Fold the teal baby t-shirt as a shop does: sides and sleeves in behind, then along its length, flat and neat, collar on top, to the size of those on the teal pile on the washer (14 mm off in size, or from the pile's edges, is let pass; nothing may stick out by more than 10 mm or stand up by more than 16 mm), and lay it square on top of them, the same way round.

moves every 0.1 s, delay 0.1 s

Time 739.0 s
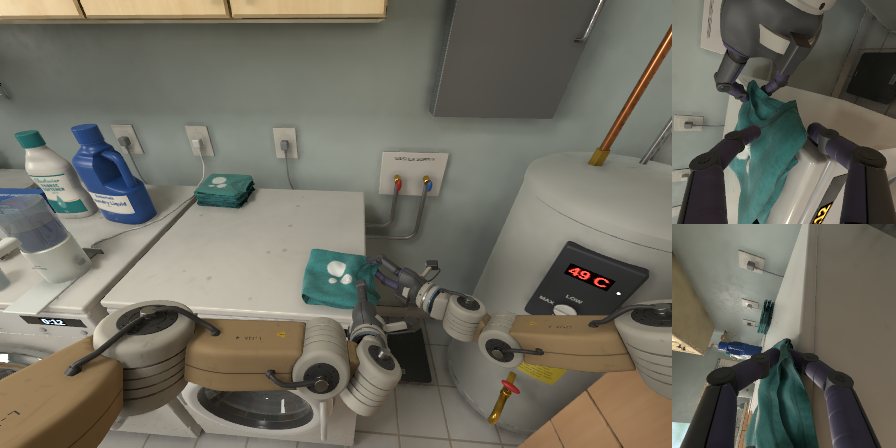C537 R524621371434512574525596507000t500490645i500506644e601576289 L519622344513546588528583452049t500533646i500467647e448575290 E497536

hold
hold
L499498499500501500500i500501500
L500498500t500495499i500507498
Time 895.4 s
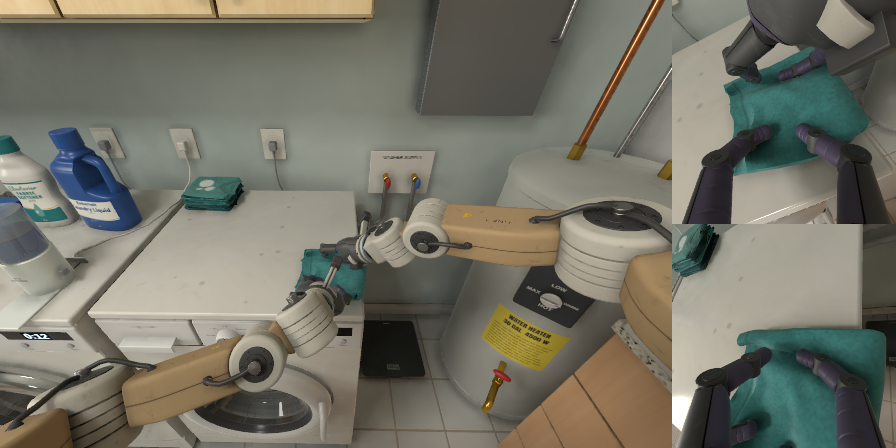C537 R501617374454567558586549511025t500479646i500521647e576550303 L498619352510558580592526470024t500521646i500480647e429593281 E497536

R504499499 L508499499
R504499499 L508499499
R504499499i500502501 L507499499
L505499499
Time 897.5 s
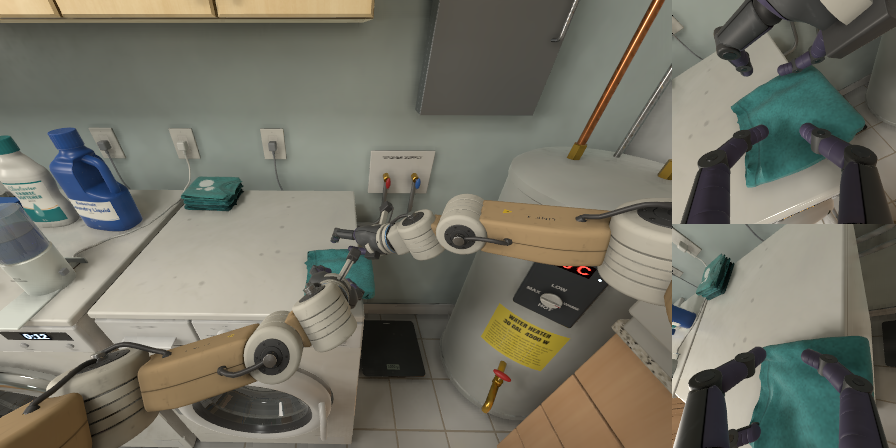C537 R509608375445557561576564508038t500472646i500527646e592551300 L503611351509556583586537466033t500525646i500475647e434587285 E497536

R517494500500502511500t500497500i500504500 L507491491504506510500t500503500i500497500
R516496500500502511500 L508492491504506510500
R514497500501502511500t500497500i500503500 L508493491504506511500t500503500i500497500
R513499500501502510500 L508495492504506511500
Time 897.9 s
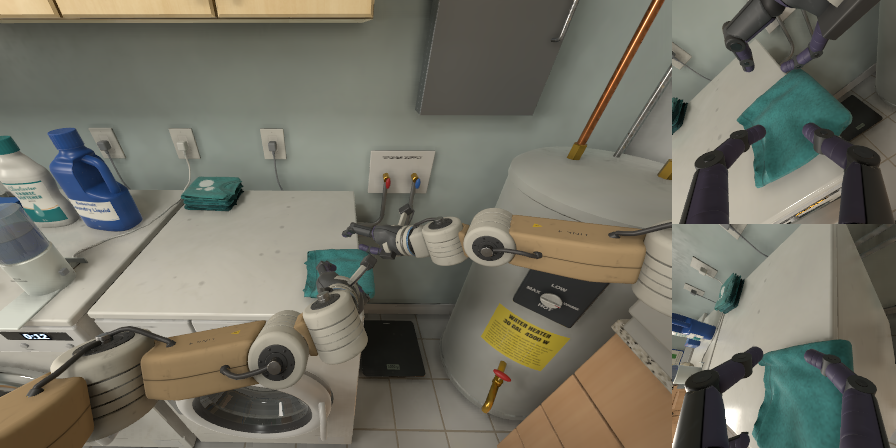C537 R516606376439548563565575506045t500469646i500531646e600555296 L507608348508552585576552461040t500529646i500472647e436583288 E497536

R512501499501502510500t500498500i500503500 L508497492504506510500t500503500i500497500
R512502498501502510500i500502500 L508498492504506510500
R512503498501502510500t500498500i500503500 L508500492504506511500t500502500i500497500
R512504498501502510500t500498500 L509501492504506510500
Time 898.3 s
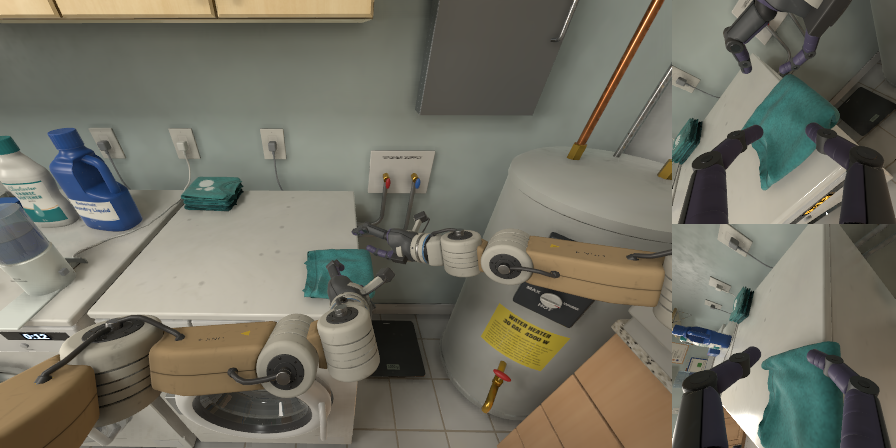C537 R521607376435538565554584505050t500467646i500533646e606561292 L510607346508547588564566459046t500532646i500469647e439579290 E497536

R511506498501502510500t500497500i500503500 L510502491503506510500t500502500i500497500
R510507498500502510500i500502500 L510503491504506510500i500498500
R509507499500502509500t500498500i500502500 L510505492504505510500t500503500i500498500
R506507499501502509500 L509505493504506511500t500502500
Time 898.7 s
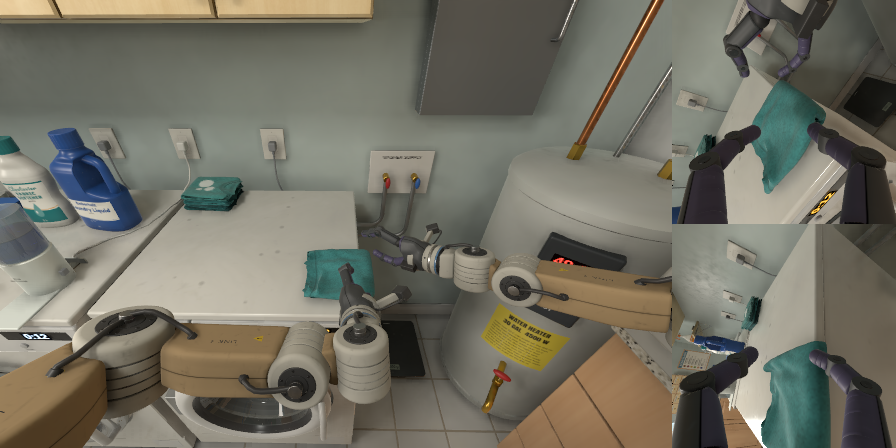C537 R525609376432530567543590504055t500464646i500535646e608566290 L514608343508544589551575458050t500533646i500467647e442577290 E497536

R504507499501502509500t500499500 L508506494503506511500t500502500i500498500
R501509498501502508500 L506506495504506511500i500498500
R500510498501502506500 L504506496504506510500t500501500
R499511498500501506500 L501507498503505507500
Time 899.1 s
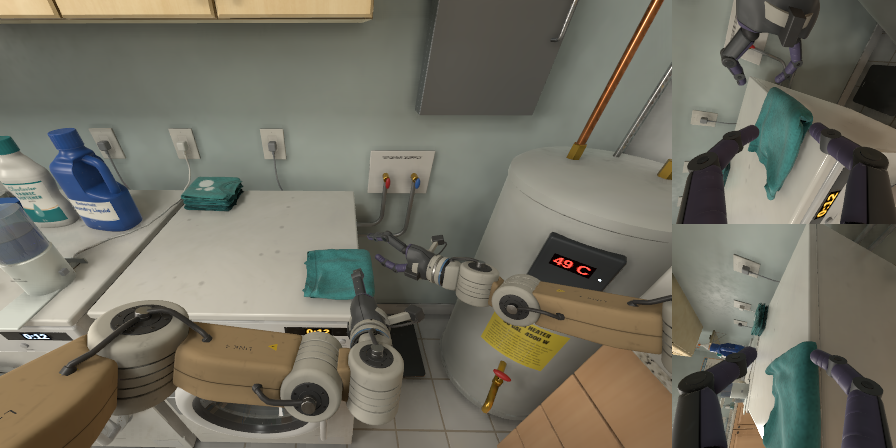C537 R527612376431521569532595504057t500463646i500536646e607572287 L518611341509540591535585460054t500536646i500465647e446575290 E497536

R499512499500501506500 L500509499501503505500
R499512499501501505500 L499511501501502504500
R499510499501501505500 L500512502501502503500
R499506499500501504500 L500511503501502503500
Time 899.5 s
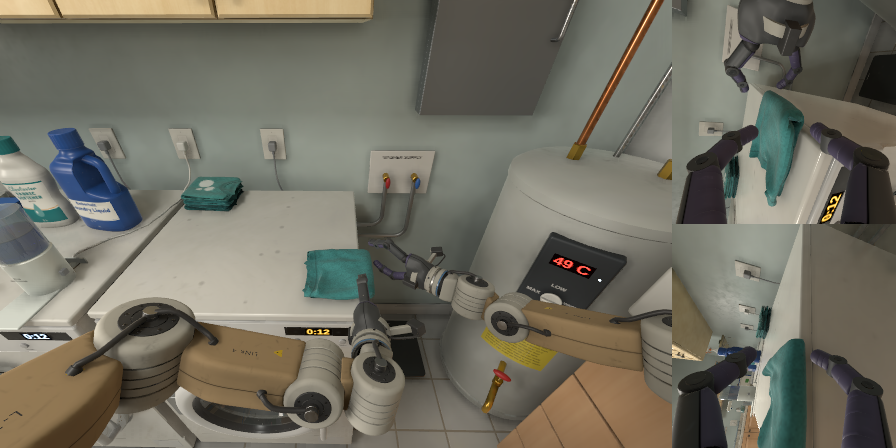C537 R527618376430514570524597504057t500463646i500536646e603580286 L519616341510537592525589461055t500536646i500465647e447575290 E497536

R499504498500501503500 L500510503501502503500
R497501498 L500507504501501502500
R494500498 L500503505501501502500
R491498499 L500500507
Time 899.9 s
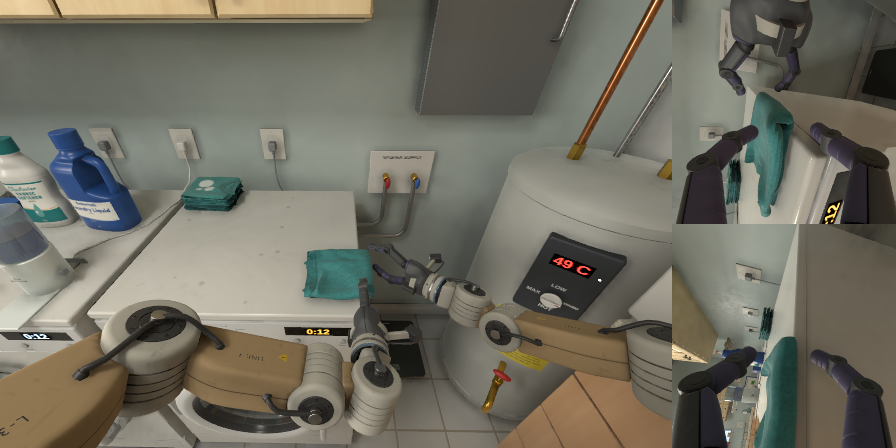C537 R527620376430511571520598504057t500463646i500536646e602582285 L519620343511536593521590462055t500536646i500465647e449575289 E497536

R489499499 L499499508
R487499500 L498499510
R487499500 L498499512
R491498499 L498499513
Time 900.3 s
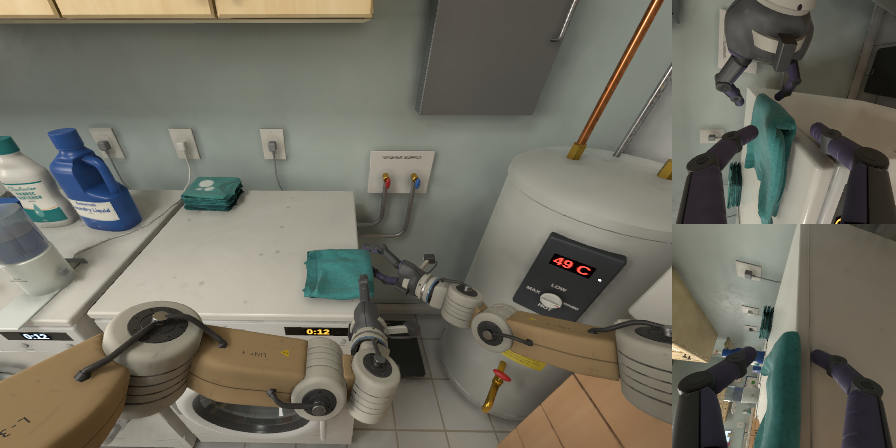C537 R523621376431511571520598504057t500463646i500536646e599583286 L519621347511536593519591462055t500536646i500465647e449576289 E497536

L498498513
L498498508
hold
hold
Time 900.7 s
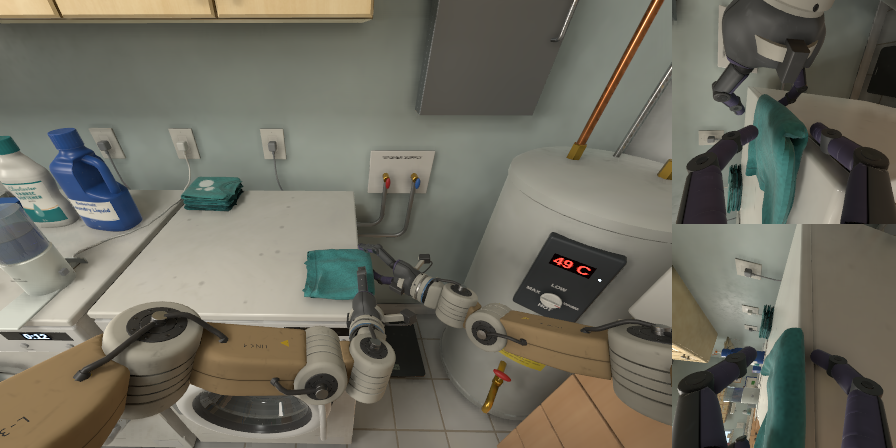C537 R521621376431511571520598504057t500463646i500536646e598583286 L519621352511536593519591462055t500536646i500465647e449576289 E497536

L499498499
Rt500505500i500496500 Lt500496500i500503500
R500500499i500493500 L499499500t500495500i500507499
R500501499t500503500i500497500 L499499500t500497500i500503500
R499501499t500501500 L499499500t500497500i500504500
